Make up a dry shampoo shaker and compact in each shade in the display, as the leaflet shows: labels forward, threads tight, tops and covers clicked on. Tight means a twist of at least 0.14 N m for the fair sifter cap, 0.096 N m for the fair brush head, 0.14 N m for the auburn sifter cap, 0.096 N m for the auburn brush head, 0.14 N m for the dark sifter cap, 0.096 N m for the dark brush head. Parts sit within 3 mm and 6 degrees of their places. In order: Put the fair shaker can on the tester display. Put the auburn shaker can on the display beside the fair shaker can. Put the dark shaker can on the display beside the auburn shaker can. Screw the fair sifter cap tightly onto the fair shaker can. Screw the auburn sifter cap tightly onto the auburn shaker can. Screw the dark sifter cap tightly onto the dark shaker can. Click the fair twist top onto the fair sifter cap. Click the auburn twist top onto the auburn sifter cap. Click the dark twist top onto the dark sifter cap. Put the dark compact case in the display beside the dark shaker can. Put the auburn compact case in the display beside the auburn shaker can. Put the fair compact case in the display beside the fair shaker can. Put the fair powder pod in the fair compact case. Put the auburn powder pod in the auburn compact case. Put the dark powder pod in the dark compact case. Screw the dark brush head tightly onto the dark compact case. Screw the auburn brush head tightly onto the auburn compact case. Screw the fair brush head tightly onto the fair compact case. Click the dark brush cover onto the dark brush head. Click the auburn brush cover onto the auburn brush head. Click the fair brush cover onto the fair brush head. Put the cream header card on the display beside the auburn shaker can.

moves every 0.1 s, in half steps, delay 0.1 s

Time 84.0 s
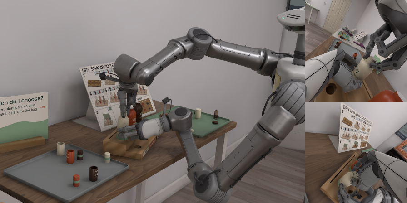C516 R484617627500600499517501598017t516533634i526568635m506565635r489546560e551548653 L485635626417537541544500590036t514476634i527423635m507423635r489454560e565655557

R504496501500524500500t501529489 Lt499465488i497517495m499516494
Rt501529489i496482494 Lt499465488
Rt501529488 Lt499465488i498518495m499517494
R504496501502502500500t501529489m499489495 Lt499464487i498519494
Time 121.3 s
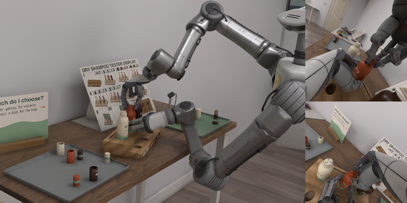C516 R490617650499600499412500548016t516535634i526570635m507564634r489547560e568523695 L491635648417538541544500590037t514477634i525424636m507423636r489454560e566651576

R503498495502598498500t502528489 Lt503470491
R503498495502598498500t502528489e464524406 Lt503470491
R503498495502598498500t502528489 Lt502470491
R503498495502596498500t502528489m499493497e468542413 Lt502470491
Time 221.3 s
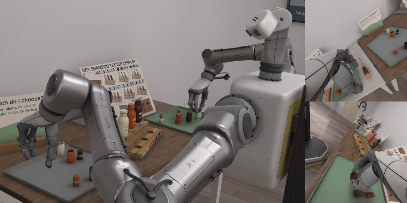C516 R565633709501600500426501433022t515531634i526568636m506568635r489546561e643553676 L438604486500600500582500442057t513486634i526413635m507413635r489457571e504589404

R413462448t501516495
R413462450t501516495
R413462450t501516495e453488508
R413462448t501516495
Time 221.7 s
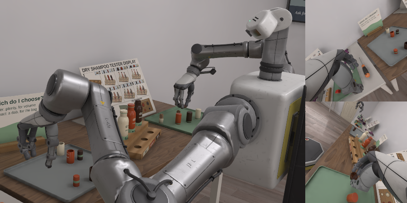C516 R546625699501600500426500433022t515531634i526568636m506568635r489546560e637552678 L438604486500600500582500442057t513486634i526413635m507413635r489457571e504589404

R413462448t501516495
R413462448t501516495
R413462450t501516496
R413462450t501516496e432490503
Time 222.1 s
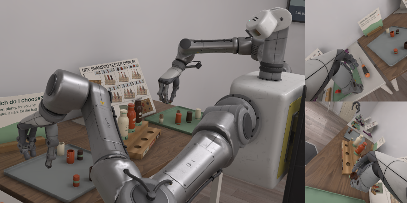C516 R527617688501600500426500433022t515531633i526568636m506568635r489546560e626550679 L438604486500600500582500442057t513486634i526413635m507413635r489457571e504589404

R413462450t501516496e428488500
R415462448t501517495e425488498
R415462448t500517495e426490494
R418464453t500517495e424490491
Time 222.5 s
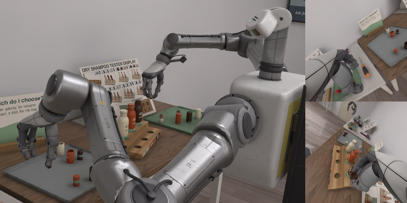C516 R509610678501600500426501433022t515530634i526568636m506568635r489546560e611548679 L438604486500600500582500442057t513486634i526413635m507413635r489457571e504589404

R440474464t500516495
R464482478t500516495
R484490488t500516495
R491492494t500516495
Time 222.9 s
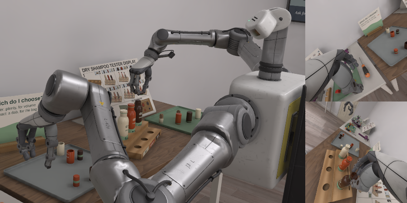C516 R497605671501600500426500433022t515530634i526568636m506568635r489546560e600546678 L438604486500600500582500442057t513486634i526413635m507413635r489457571e504589404

R497496497t500516495
R498498498t500516495
R500498500t500516496
Rt500516496
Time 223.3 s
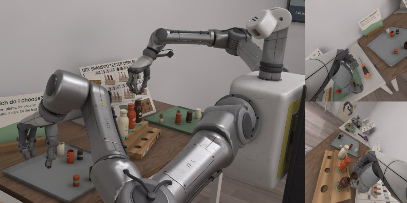C516 R496604670500600500426500433022t515530633i526568636m506568635r489546560e598546677 L438604486500600500582500442057t513486634i526413635m507413635r489457571e504589404

Rt500516496
Rt500517495
Rt500517495
Rt500516495
Rt500516495
Rt500516495
Rt500516496
R504500501t500516496
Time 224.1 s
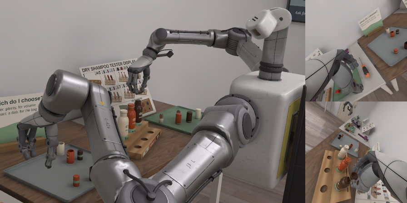C516 R496604670500600500426500433022t515530633i526568636m506568635r489546560e598546677 L438604486500600500582500442057t513486634i526413635m507413635r489457571e504589404

Rt500516496
Rt500516495
Rt500517495
Rt499516495
R504504501t501524492i497487496m500489496
R504516501500500502500t501529489i497484494m500487494
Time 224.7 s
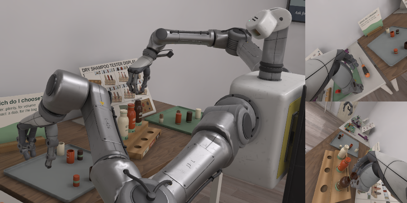C516 R496605670500600500426500433022t515530634i526568636m506568635r489546560e598546677 L438604486500600500582500442057t513486634i526413635m507413635r489457571e504589404

R504526501t501530489i497483494m500486494
R504530501498500502500t501530489
R504526501t501530489
R502520498500500502500t501530489
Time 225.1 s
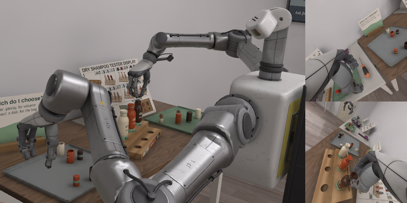C516 R496609671499600499426499433021t515531634i526568635m507568635r489546560e599549678 L438604486500600500582500442057t513486634i526413635m507413635r489457571e504589404

R502516498t501530489
R504512499t501530489
R504510501t501530489
R504512501t501530489
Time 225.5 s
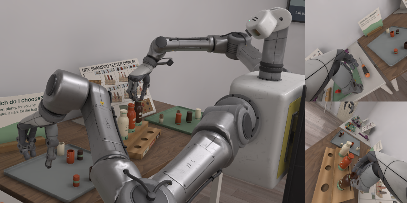C516 R496613670499600499426498433021t515531634i526568635m507568635r489546560e599550679 L438604486500600500582500442057t513486634i526413635m507413635r489457571e504589404

R502514500t501530489e494502499
Rt501530489
R504508501t501530489m499487495
R504500501t501530489
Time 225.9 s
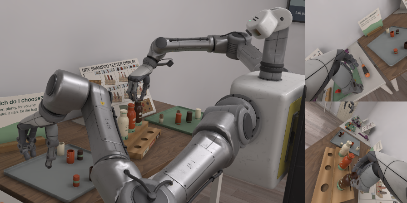C516 R496614670498600499426498433021t515531634i526568635m507567635r489546560e598550678 L438604486500600500582500442057t513486634i526413635m507413635r489457571e504589404

R504494501t501530489
R504490501t501530489
R504488499t501530488
Rt501530488
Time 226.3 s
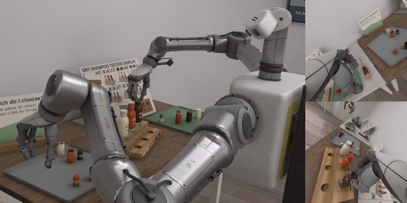C516 R496613671499600499426498433021t515531634i526568635m506567635r489546560e599550678 L438604486500600500582500442057t513486634i526413635m507413635r489457571e504589404

Rt501530489
R502498500t501530489
Rt501530489
R502502500500492500500t500530489
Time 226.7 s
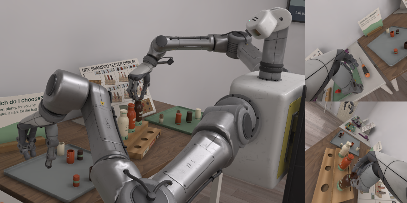C516 R496612670499600499426498433021t515531634i526568635m506567635r489546560e599549678 L438604486500600500582500442057t513486634i526413635m507413635r489457571e504589404

R502508498500478500500t500530489
R502510498500474500500t500530489
Rt500530489
Rt500530489
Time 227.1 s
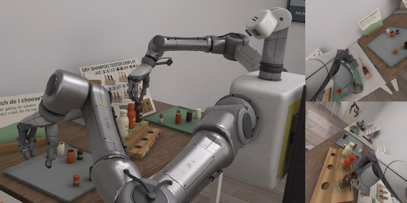C516 R496613670498600499434498425021t515531634i526568635m506567635r489546560e596552678 L438604486500600500582500442057t513486634i526413635m507413635r489457571e504589404

Rt500530489
Rt500530489
Rt500530489
Rt500515496i499491498m500493498
Rt500501500i500499500m500499500
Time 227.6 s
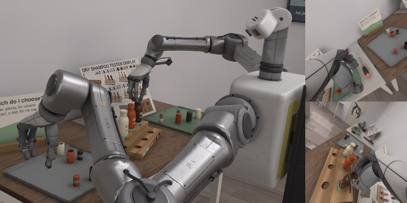C516 R496613670499600499436498423021t515531634i526568635m506567635r489546560e595552678 L438604486500600500582500442057t513486634i526413635m507413635r489457571e504589404

Rt500499500i500501500m500501500
hold
Rt500500499i500501500m500501500
Ri500501500m500501500
